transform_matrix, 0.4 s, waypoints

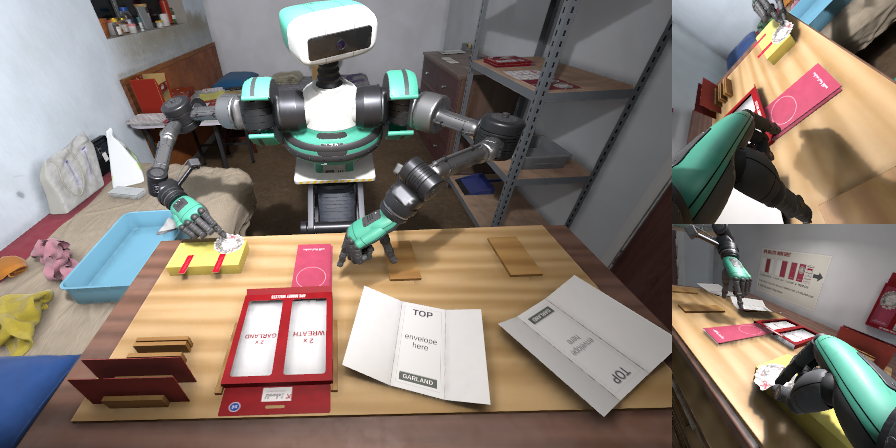R 393 -293 57, 10 59 -80, 80 43 42, 0, tips 16 40 124, 16 52 126, 6 44 72, -10 40 64, -21 39 58. L 527 73 71, 6 4 -100, 0 100 4, 72, tips 15 13 123, 15 -104 124, 6 -44 74, -10 -41 64, -21 -39 59. Base. Camera 1010 28 542, -80 -3 -60, 0 100 -5
right matrix: -0.595 0.797 0.105 0.393 0.684 0.433 0.587 -0.293 0.422 0.421 -0.803 0.057; gripper: 0.000; thumb: 0.016 0.040 0.124; index: 0.016 0.052 0.126; middle: 0.006 0.044 0.072; ring: -0.010 0.040 0.064; little: -0.021 0.039 0.058
left matrix: -0.998 -0.002 0.063 0.527 0.000 0.999 0.042 0.073 -0.063 0.042 -0.997 0.071; gripper: 0.072; thumb: 0.015 0.013 0.123; index: 0.015 -0.104 0.124; middle: 0.006 -0.044 0.074; ring: -0.010 -0.041 0.064; little: -0.021 -0.039 0.059
base: 0.000 0.000 0.000

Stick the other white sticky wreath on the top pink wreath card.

right matrix: -0.562 0.826 0.043 0.393 0.701 0.448 0.555 -0.292 0.439 0.342 -0.831 0.067; thumb: 0.018 0.069 0.110; index: 0.023 0.021 0.108; middle: 0.006 0.044 0.068; ring: -0.010 0.040 0.060; little: -0.020 0.040 0.055
left matrix: -0.998 -0.004 0.069 0.531 0.000 0.998 0.055 0.087 -0.069 0.055 -0.996 0.074; index: 0.015 -0.106 0.124; ring: -0.010 -0.040 0.065
